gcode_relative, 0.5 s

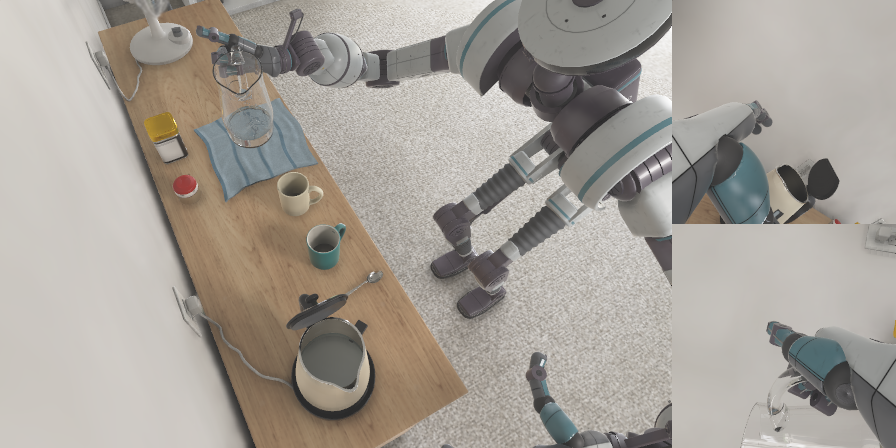R 735 -363 364, 61 69 39, 78 -62 -11, 0, tips 86 117 98, 31 55 80, 7 55 69. L 619 423 312, 21 -96 -17, -98 -21 0, 119, tips 21 44 130, 30 -160 131, 6 -160 132. Camera 870 424 1011, -23 -45 -86, -89 46 0

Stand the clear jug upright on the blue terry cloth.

T1 G91 G1 X-19.1 Y-93.9 Z-70.3 A5.1 B-1.5 C-0.2 S0.0
T2 G91 G1 X0.0 Y0.1 Z0.0
